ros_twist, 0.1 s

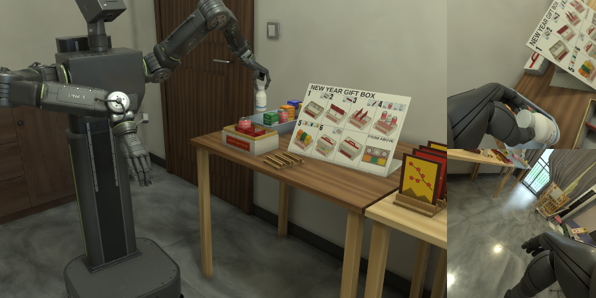R 556 -90 925, 0 0 -100, 100 0 0, 81, tips 13 -10 103, 18 89 104, 3 90 105, -11 90 102, -24 88 86. L 159 663 1001, 0 1 -100, -32 -95 -1, 25, tips 13 -19 105, 20 -57 106, 5 -58 105, -9 -35 47, -18 -35 43. Base. Camera 1550 -499 1386, -77 53 -35, 57 82 -2

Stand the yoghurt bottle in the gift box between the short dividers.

right_twist: {linear: {x: 0.000, y: 0.000, z: 0.000}, angular: {x: 0.00, y: 0.00, z: 0.00}}
right_gripper: {position: 0.081}
right_thumb: {thumb_x: 0.000, thumb_y: 0.000, thumb_z: 0.000}
right_index: {index_x: 0.000, index_y: 0.000, index_z: 0.000}
right_middle: {middle_x: 0.000, middle_y: 0.000, middle_z: 0.000}
right_ring: {ring_x: 0.000, ring_y: 0.000, ring_z: 0.000}
right_little: {little_x: 0.000, little_y: 0.000, little_z: 0.000}
left_twist: {linear: {x: 0.074, y: -0.122, z: -0.034}, angular: {x: 0.01, y: 0.00, z: -0.25}}
left_gripper: {position: 0.011}
left_thumb: {thumb_x: 0.000, thumb_y: 0.000, thumb_z: 0.000}
left_index: {index_x: 0.000, index_y: 0.000, index_z: 0.000}
left_middle: {middle_x: 0.000, middle_y: 0.000, middle_z: 0.000}
left_ring: {ring_x: 0.000, ring_y: 0.000, ring_z: 0.000}
left_little: {little_x: 0.000, little_y: 0.000, little_z: 0.000}
cmd_vel: {linear: {x: 0.000, y: 0.000}, angular: {z: 0.00}}
